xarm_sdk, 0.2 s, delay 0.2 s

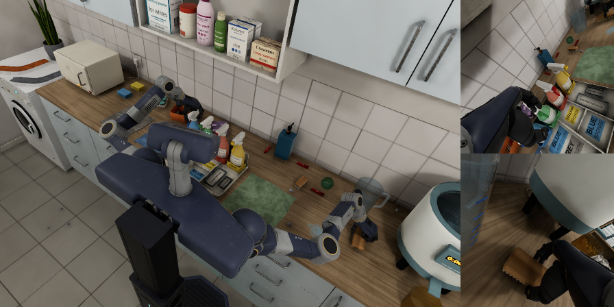R 601 -552 42, -1 0 -100, 18 -98 0, 51, tips 15 12 124, 24 78 125, 6 78 125, -10 40 65, -21 39 58. L 505 359 313, 1 0 -100, -86 50 -1, 38, tips 15 -20 125, 24 -73 126, 7 -73 125, -10 -40 66, -21 -39 59. Base. Camera -352 -398 1197, 61 38 -70, 58 -81 7
right.set_servo_cartesian([601.1, -552.2, 41.9, -179.8, 0.4, 10.5])
right.set_gripper_position(453)
right.move_thumb(15.0, 11.6, 124.3)
right.move_index(23.6, 77.6, 125.3)
right.move_middle(6.2, 77.8, 124.9)
right.move_ring(-9.9, 40.2, 64.5)
right.move_little(-21.4, 38.9, 58.4)
left.set_servo_cartesian([504.6, 359.4, 312.8, -179.6, 0.1, -120.1])
left.set_gripper_position(340)
left.move_thumb(15.0, -19.9, 124.7)
left.move_index(24.0, -73.3, 125.8)
left.move_middle(6.6, -73.4, 125.2)
left.move_ring(-10.3, -40.3, 65.8)
left.move_little(-21.1, -38.6, 59.5)
base.move(0.0, 0.0, 0.0)

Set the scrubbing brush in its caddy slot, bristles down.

right.set_servo_cartesian([601.2, -552.4, 61.5, -179.8, 0.4, 10.5])
right.set_gripper_position(313)
right.move_thumb(16.1, 30.0, 122.3)
right.move_index(22.5, 66.7, 124.3)
right.move_middle(6.3, 68.8, 123.4)
right.move_ring(-9.9, 40.1, 60.4)
right.move_little(-20.6, 39.5, 54.5)
left.set_servo_cartesian([504.3, 359.7, 312.8, -179.6, 0.1, -120.1])
left.move_thumb(15.1, -19.9, 124.7)
left.move_index(24.0, -74.1, 125.9)
left.move_ring(-10.3, -40.1, 65.7)
left.move_little(-21.4, -38.7, 59.0)
base.move(0.0, 0.1, 0.0)
